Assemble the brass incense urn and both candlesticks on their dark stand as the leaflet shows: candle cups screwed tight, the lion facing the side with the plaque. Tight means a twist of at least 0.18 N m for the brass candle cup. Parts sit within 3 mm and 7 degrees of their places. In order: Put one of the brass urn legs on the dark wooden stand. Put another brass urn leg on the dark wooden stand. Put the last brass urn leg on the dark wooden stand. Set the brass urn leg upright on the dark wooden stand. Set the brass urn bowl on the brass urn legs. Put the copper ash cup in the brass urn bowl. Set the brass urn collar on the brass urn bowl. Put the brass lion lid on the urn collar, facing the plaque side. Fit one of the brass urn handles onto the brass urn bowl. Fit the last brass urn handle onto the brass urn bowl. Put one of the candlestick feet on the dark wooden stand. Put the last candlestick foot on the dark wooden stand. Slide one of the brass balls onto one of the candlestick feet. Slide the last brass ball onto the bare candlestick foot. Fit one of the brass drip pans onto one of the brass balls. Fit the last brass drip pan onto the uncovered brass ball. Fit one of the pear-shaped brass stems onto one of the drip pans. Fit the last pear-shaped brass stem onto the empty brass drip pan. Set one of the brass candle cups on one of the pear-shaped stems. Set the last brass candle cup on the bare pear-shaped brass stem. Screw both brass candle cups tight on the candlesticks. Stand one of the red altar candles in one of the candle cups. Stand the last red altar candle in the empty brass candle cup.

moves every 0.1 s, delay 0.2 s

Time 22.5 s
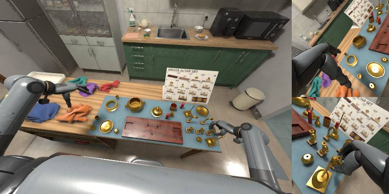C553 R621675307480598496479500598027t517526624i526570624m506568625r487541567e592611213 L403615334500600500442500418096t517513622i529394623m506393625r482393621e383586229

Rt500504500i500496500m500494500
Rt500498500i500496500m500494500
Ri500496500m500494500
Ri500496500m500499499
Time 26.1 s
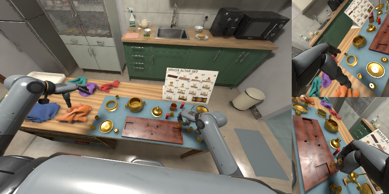C553 R553653315497600497445501583009t517532623i525558624m506556624r486543557e582616211 L403615334500600500442500418096t517513622i529394623m506393625r482393621e382586229

R445515506502493498500
R453515505502494499500
R463515503501496499500t503515495m500492496
R477511502501497499500
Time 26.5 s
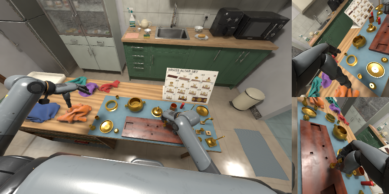C553 R529660318500600498437501578009t517532623i525558624m506556624r486543557e574620218 L403615334500600500442500418096t517513622i529394623m506393625r482393621e383586229

R488507501
R496504500
R499501500
hold
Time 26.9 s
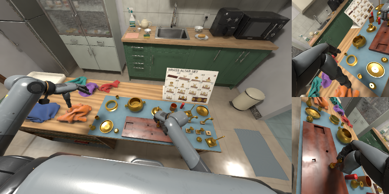C553 R522664319501600499435501576009t517532623i525558624m506556624r486543557e571621220 L403615334500600500442500418096t517513622i529394623m506393625r482393621e383586229

hold
hold
R500500498500504500500
R499500497500508500500
R497499496500513500500
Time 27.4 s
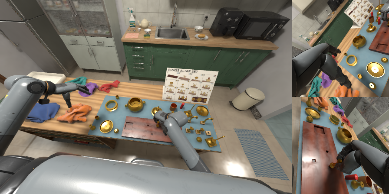C553 R522664318501600499438501578009t517532623i525558624m506556624r486543557e570621219 L403615334500600500442500418096t517513622i529394623m506393625r482393621e382586229

R496499496500517500500e483500485
R496499495501519500500e493499488
R497499495501519499500e500499492
R497500495500519499500e502499495
